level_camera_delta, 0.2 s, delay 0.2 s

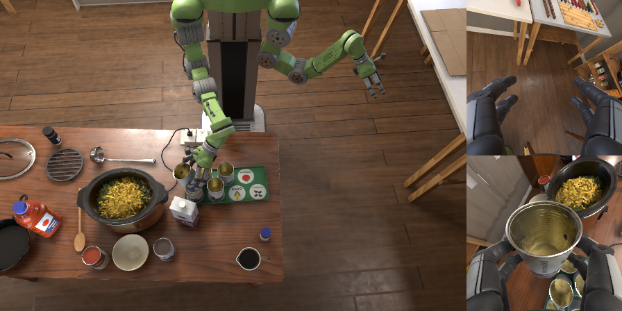R -166 1254 524, -53 69 -49, -43 27 86, 62, tips 19 -38 146, 18 39 147, -18 41 146, -18 -40 146. L 643 1248 964, 61 70 -36, -15 -35 -93, 91, tips 18 54 146, 18 -53 147, -18 -54 147, -18 54 146. Base. Camera 1551, 0 90 45, 100 -1 0

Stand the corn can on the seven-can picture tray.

R605529539507482531485t500517497i500473495m500473495r500526495 L500500500500500500499t500500500m500500500 B500500500
